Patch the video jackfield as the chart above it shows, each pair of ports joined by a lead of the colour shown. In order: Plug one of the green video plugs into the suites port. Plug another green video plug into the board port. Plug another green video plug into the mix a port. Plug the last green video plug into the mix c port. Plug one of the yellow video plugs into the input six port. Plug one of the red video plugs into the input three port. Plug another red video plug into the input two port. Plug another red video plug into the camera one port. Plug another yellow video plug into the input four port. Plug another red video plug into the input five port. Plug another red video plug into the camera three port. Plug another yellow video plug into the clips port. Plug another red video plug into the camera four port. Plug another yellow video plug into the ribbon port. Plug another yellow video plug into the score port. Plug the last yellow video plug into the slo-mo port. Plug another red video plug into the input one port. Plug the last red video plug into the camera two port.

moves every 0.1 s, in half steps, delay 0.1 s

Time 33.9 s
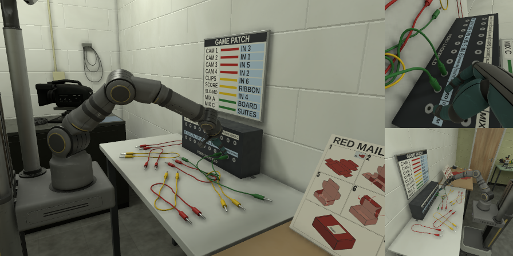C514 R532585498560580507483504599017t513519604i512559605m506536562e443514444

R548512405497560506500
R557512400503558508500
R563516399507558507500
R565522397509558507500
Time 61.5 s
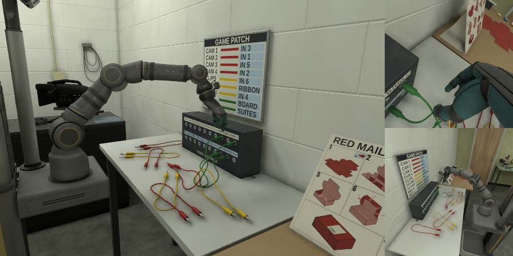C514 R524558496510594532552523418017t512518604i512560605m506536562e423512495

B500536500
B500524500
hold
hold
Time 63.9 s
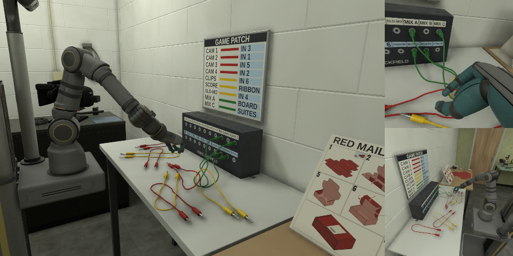C514 R484583482502582557600503492003t513527604i514549605m506536562e402499485

R502544482507478493500t500504500
Rt500504500
Rt500506498i501492497m500500499
Rt500499500i500499500m499500500
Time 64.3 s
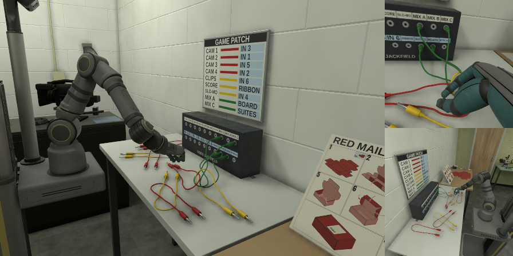C514 R484588479499580560600500501000t513532604i514546605m506536562e410503485

Rt500503499i500496499
Rt501511496i502491496m500500499
R499514508t501508497i501493497
R499532520t500498500i499503500
R498550534t500490501i498512501m500500501
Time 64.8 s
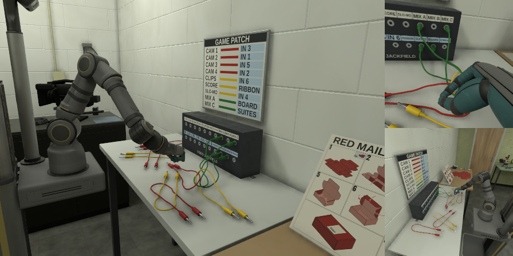C514 R484590480499580560600500501000t513534603i514543604m505536561e411503485

R500562542t500489501i499513501
R498564547t500491501i499510501e531522522
R498558547
R496550543
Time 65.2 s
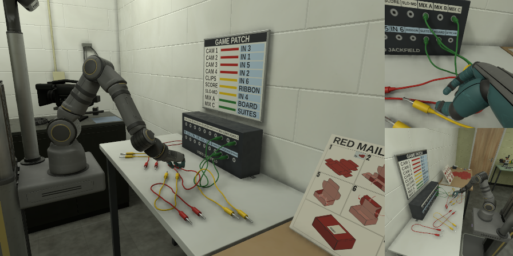C514 R484599487499580560600500501009t513524604i513555605m505536562e416506488

R496544535
R497536525
R498530518
R500524512
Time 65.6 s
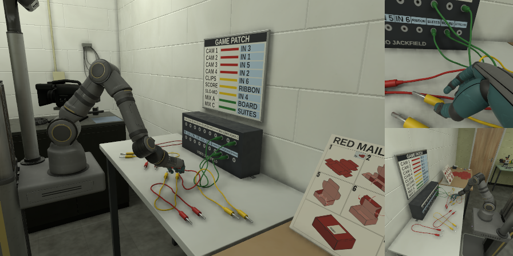C514 R483607493499580560600500501011t513522604i513556605m505536562e419509490

R499520506
R498516502
R496514501
R498512500
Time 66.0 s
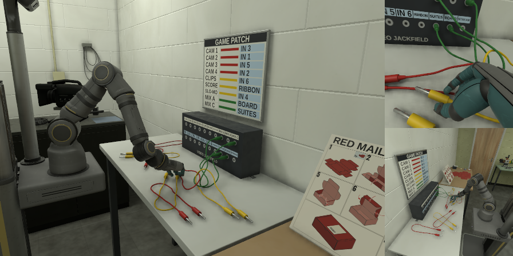C514 R483610494499580560600500501011t513522604i513556605m505536562e421511490

R498510500t500501500
Rt500505500i500496500
R500504500
Ri500495500
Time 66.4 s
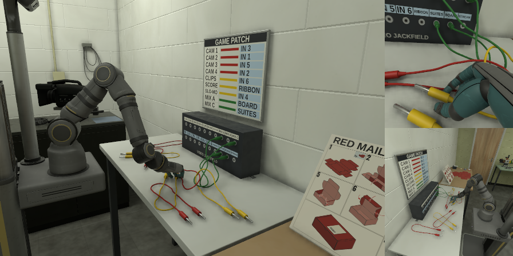C514 R482611494499580560600500501008t513525604i513555605m505536562e422511490

Rt499504500i500495500
R500504500i500495500
Rt499500500i500497499
Rt500508497i501490496m500500499
